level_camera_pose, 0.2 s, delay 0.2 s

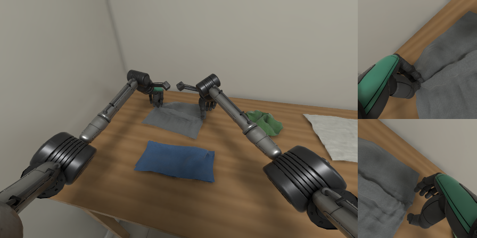R 111 424 539, 1 100 0, 29 0 96, 52, tips 13 13 124, 22 80 126, 4 80 126, -13 80 122, -27 81 109. L -107 424 596, 0 100 1, -30 0 -95, 0, tips 11 -47 121, 21 -51 125, 2 -55 126, -13 -47 122, -27 -49 109. Base. Head 9 35. Camera 1336, -1 65 76, 100 1 0
R528606385501600500529500596052t500500500i500500500m500500500r500500500l500500500 L473606399500600501470500405000t500500500i500500500m500500500r500500500l500500500 B500500500 E500500

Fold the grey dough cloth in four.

R527606384500600500529500596050t501501500i499499499m500500499 Lt508475486i499518492m502512494
